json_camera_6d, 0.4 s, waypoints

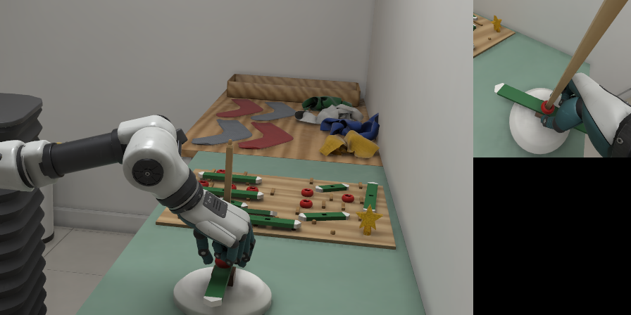R -18 161 1054, -1 81 58, 99 7 -9, 24, tips 15 20 125, 15 74 126, 6 44 72, -10 39 63, -21 39 58. Base. Camera 513, 5 -96 -27
{"arm": {"position": [-0.018, 0.161, 1.054], "rotation": [0.115, -0.576, 0.810, 0.993, 0.074, -0.088], "gripper": 0.024, "thumb": [0.015, 0.020, 0.125], "index": [0.015, 0.074, 0.126], "middle": [0.006, 0.044, 0.072], "ring": [-0.010, 0.039, 0.063], "little": [-0.021, 0.039, 0.058]}, "base": [0.000, 0.000, 0.000]}

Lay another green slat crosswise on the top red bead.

{"arm": {"position": [-0.018, 0.152, 1.048], "rotation": [0.115, -0.576, 0.809, 0.993, 0.074, -0.088], "gripper": 0.024, "thumb": [0.015, 0.020, 0.125], "index": [0.015, 0.074, 0.126], "middle": [0.006, 0.044, 0.074], "ring": [-0.010, 0.040, 0.065], "little": [-0.021, 0.039, 0.059]}, "base": [0.000, 0.000, 0.000]}
